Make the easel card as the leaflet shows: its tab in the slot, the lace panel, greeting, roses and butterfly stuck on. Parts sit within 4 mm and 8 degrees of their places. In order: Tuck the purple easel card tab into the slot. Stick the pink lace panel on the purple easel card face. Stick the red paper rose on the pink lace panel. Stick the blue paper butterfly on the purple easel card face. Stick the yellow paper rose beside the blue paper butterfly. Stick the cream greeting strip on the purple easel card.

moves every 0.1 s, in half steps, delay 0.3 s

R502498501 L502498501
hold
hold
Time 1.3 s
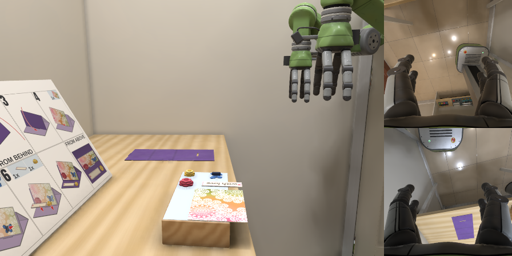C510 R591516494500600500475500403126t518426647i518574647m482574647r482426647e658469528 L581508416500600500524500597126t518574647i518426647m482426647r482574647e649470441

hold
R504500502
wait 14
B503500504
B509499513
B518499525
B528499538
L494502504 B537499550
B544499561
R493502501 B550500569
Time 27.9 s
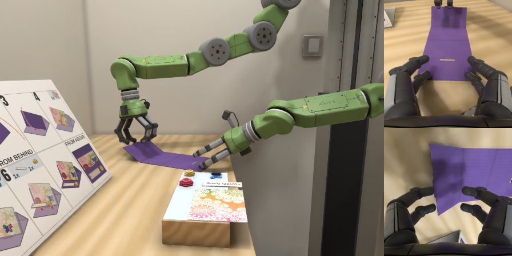C510 R456553486515599493589484457046t518469632i518532630m482532630r482468630e521479508 L512559464423552537543500590074t518545647i518455647m482455646r482545647e633503430

R546488479
R547498477t500500501 Lr500497501
R547506477t500499501
R547510477t500497502
R546510479t500496503
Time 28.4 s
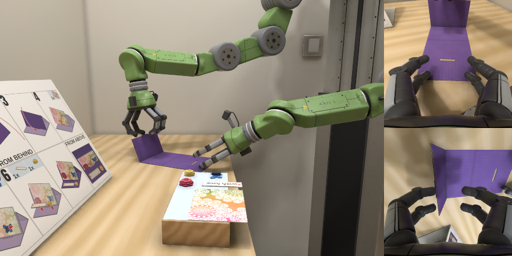C510 R465546482514599493589484457043t518472631i518532630m482532630r482468630e529483507 L512559464423552537543500590074t518545647i518455647m482455646r482545647e633503430

R544508480t500495503 L503524499
R538510482t500495502
R532512486t500496501 Lm500494501r500498501
R524514489498500499500t500497501
R517514492
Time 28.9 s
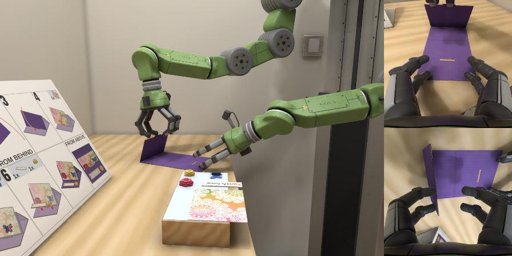C510 R476546476515599493589484457044t518472631i518532630m482532630r482468630e539487507 L512559464423552537543500590074t518545647i518455647m482455646r482545647e633503430

R510510498
R500506504 Lm500494500r500498500
R478500517
R455498529
R439504535
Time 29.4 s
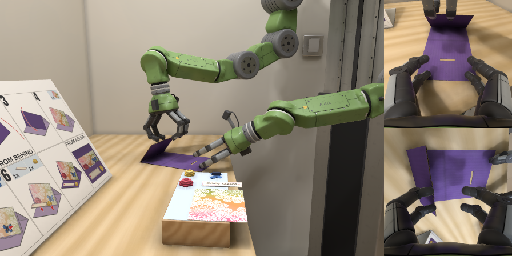C510 R483549474515599492589483457048t518468632i518532630m482532630r482468630e544490507 L512559464423552537543500590074t518545647i518455647m482455647r482545647e633503430

R436520538
R446538534
R461550525t500501499 Lr500498501
R486558513
R505558504
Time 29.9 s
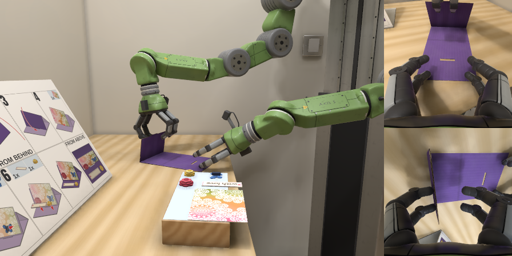C510 R472550481516598492589482457049t518467632i518532630m482532630r482468630e535487508 L512559464423552537543500590074t518545647i518455647m482455647r482545646e633503430

R516548498t500501499
R517530496
R518514495
R517506492
R517504492
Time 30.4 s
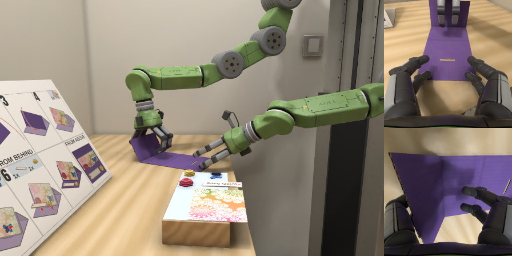C510 R469564484516598492589482457047t518468631i518532630m482532630r482468630e532490509 L512559464423552537543500590074t518545647i518455647m482455646r482545646e633503430

R514504493
R509504495
Rr500502501
R505504498r500503501
hold
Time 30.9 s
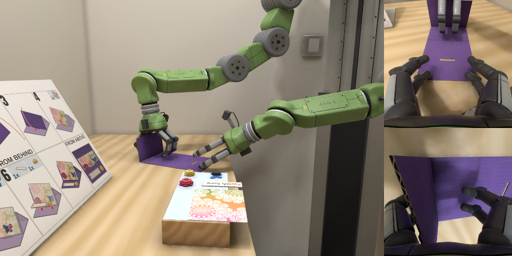C510 R473565483515599492589484457048t518467631i518532630m482532630r482467630e536492509 L512559464423552537543500590074t518545647i518455647m482455646r482545646e633503430

Rt500503500r500504500
Lr500498502
Rr500505499
R503504499
R501500498t500504499r500505499
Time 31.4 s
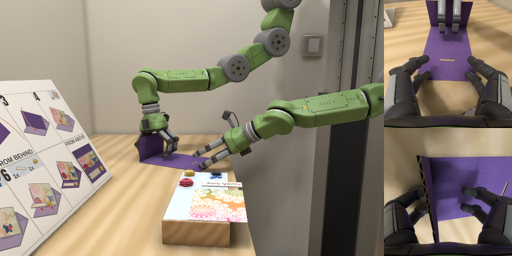C510 R473565482514599492589484457049t518467631i518532630m482532630r482466631e537492509 L512559464423552537543500590074t518545647i518455647m482455646r482545646e633503430

R503492499 Lr500499501
R503478497r500505499
R508470497
R511466494
R511476494t500503499 Lr500499500
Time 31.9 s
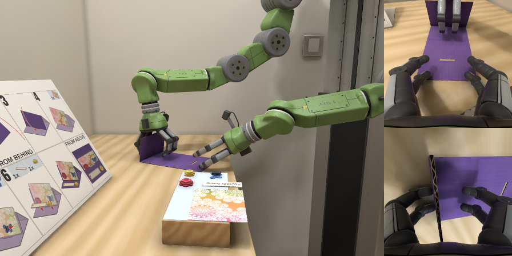C510 R473564482515599492589483457048t518468631i518532630m482532630r482468631e537492509 L512559464423552537543499590074t518545647i518455647m482455646r482545647e633503430

R506490496
R498506499
R489520506
R481530509
R476532511t500501500 Lr500499501
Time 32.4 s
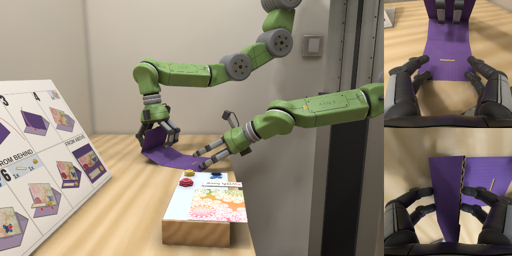C510 R474557482514599492589484457047t518468631i518532630m482532630r482469630e538491509 L512559464423552537543500590074t518545647i518455647m482455646r482545647e633503430

R481526509r500501500 Lm500494501
R492520503t500498500r500499500
R503514497t500498500r500497500
R511508494
R514504493r500497500
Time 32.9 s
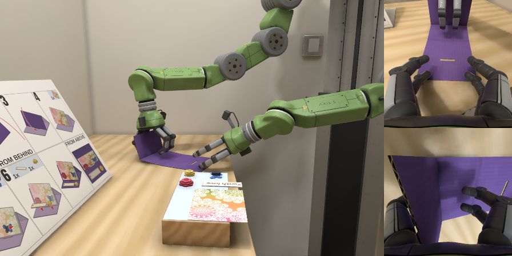C510 R470564484516598492589482457045t518471630i518532630m482532630r482472630e534491509 L512559464423552537543500590074t518545647i518455647m482455646r482545647e633503430

R515502491r500498501 Lr500499500
R511502494
hold
R505504498t500502500
R503504497r500502500
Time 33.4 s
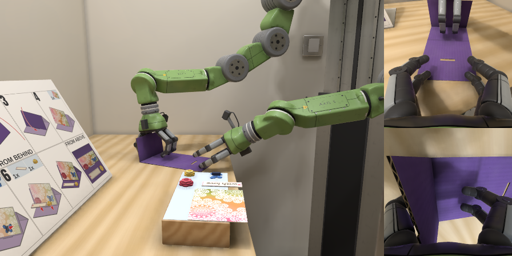C510 R473565483515599492589483457048t518468630i518532630m482532630r482467630e536492509 L512559464423552537543500590074t518545647i518455647m482455647r482545647e633503430

hold
Rt500503500r500503500 Lr500499501
hold
R501500498t500504500r500504500
R501492498r500504500 Lm500493500
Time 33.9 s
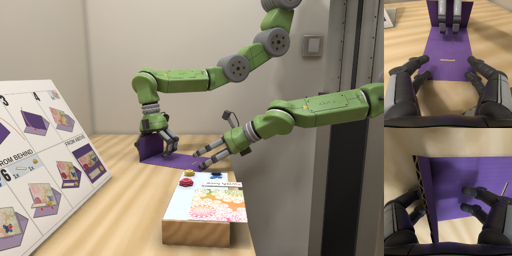C510 R473565482515599492589483457049t518467631i518532630m482532630r482466631e537492509 L512559464423552536543500590074t518545647i518455647m482455647r482545646e633503430

R503478497
R509470495r500504499
R511468494t500504499r500504499
R511476494
hold
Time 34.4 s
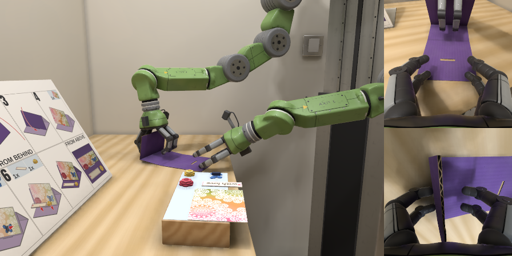C510 R473562482515599492589483457048t518468631i518532630m482532630r482468631e537492509 L512559464423552537543500590074t518545647i518455647m482455647r482545646e633503430

R498506499
R489522506t500504499
R481530509
R476530509t500502499 Lr500500501
R481526509
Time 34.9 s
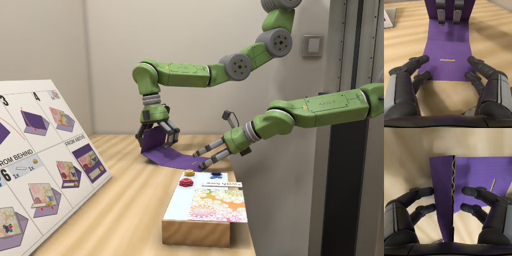C510 R474558482515599492589483457047t518469631i518532630m482532630r482469631e538491509 L512559464423552537543500590074t518545647i518455647m482455646r482545646e633503430

R492522503t500498500r500498500
R503516499
R511508494t500497500r500497500
R517504492t500498500
R517502492t500499501
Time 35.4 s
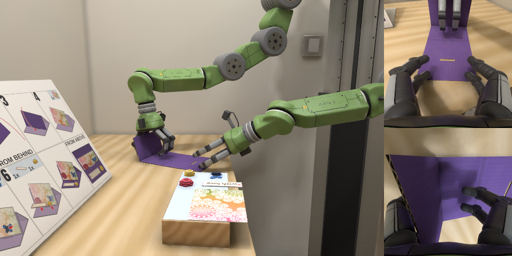C510 R470565484515598492589483457045t518471630i518532630m482532630r482470630e533491509 L512559464423552537543500590074t518545647i518455647m482455646r482545646e633503430

R511502494r500499501
hold
R505504498
Rt500502500r500502500
Rt500503500r500503500
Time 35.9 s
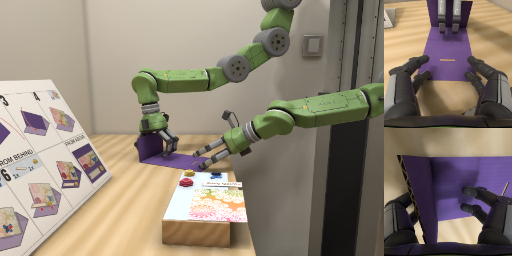C510 R473565482515599492589483457049t518467631i518532630m482532630r482466631e536493509 L512559464423552537543500590074t518545647i518455647m482455646r482545646e633503430

Rr500504500 Lm500494501
hold
Rt500503499
Rt500504499r500504499
Rr500505499
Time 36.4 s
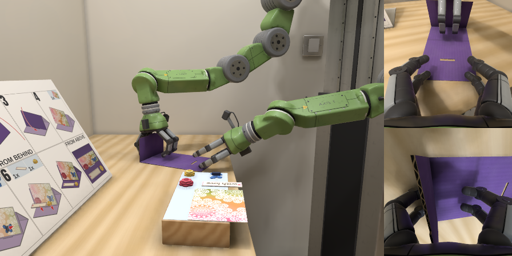C510 R473565482515599492589484457049t518467631i518532630m482532630r482466631e537493509 L512559464423552537543500590074t518545647i518455647m482455646r482545647e633503430

hold
hold
hold
R495500502500500500500t500501501i500496500m500496500r500502500
R486498507501500503500t500500501i500495500m500495500r500501500
R484494506503500503500
